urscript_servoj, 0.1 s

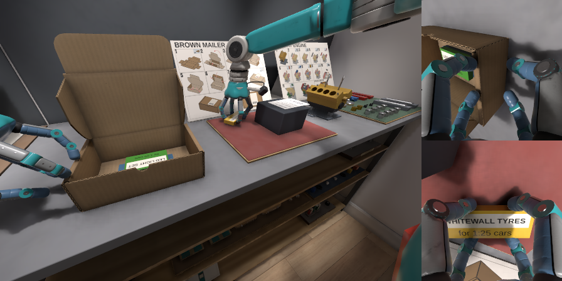R joints 64 63 -74 72 90 -73 -43, 527 -431 26, 0 0 -100, 44 90 -1, 53, tips 0 -33 123, 33 0 123, 0 34 122, -34 0 123. L joints 52 32 -47 89 86 -77 -5, 453 46 70, -14 -58 -80, -55 72 -42, 51, tips 0 32 123, 32 0 123, 0 -32 123, -32 0 123. Torso joints 433. Base. Head -35 31. Camera 150 -52 248, 69 -49 -52, -58 -81 0
servoj([1.1213, 1.1023, -1.2981, 1.2525, 1.5649, -1.2819, -0.7449]) # right
rq_move(148) # right
set_thumb([0.000, -0.033, 0.123]) # right
set_index([0.033, 0.000, 0.123]) # right
set_middle([0.000, 0.034, 0.122]) # right
set_ring([-0.034, 0.000, 0.123]) # right
servoj([0.9144, 0.5526, -0.8118, 1.5596, 1.5034, -1.3369, -0.0953]) # left
rq_move(152) # left
set_thumb([0.000, 0.032, 0.123]) # left
set_index([0.032, 0.000, 0.123]) # left
set_middle([0.000, -0.032, 0.123]) # left
set_ring([-0.032, 0.000, 0.123]) # left
set_torso([0.433])
set_base([0.000, 0.000, 0.0000])
set_head([-0.6190, 0.5497])

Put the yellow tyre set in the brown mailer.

servoj([1.1690, 1.1470, -1.2720, 1.2976, 1.5860, -1.3529, -0.7325]) # right
rq_move(178) # right
set_thumb([0.000, -0.014, 0.116]) # right
set_index([0.007, 0.000, 0.112]) # right
set_middle([0.000, 0.007, 0.112]) # right
set_ring([-0.009, 0.000, 0.113]) # right
servoj([0.9116, 0.5501, -0.8209, 1.5592, 1.4884, -1.3325, -0.0930]) # left
set_index([0.028, 0.000, 0.124]) # left
set_middle([0.000, -0.031, 0.123]) # left
set_ring([-0.031, 0.000, 0.123]) # left
set_base([0.000, 0.000, 0.0006])
set_head([-0.6161, 0.5500])
